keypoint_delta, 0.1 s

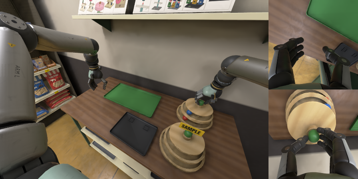R 451 447 465, 1 97 22, -91 -8 41, 29, tips 0 -22 145, 23 19 146, 0 25 147, -23 19 146. L -259 413 582, 0 100 1, 99 0 -14, 55, tips 0 37 144, 23 -35 146, 0 -36 146, -23 -35 146. Base. Camera 607, 0 60 80, 100 0 0

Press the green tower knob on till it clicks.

R500498500496499502504500498t500501499i500500499m500501501r500500499 L500500500505500499496500501t500500500i500500500m500500500r500500500 B500500500
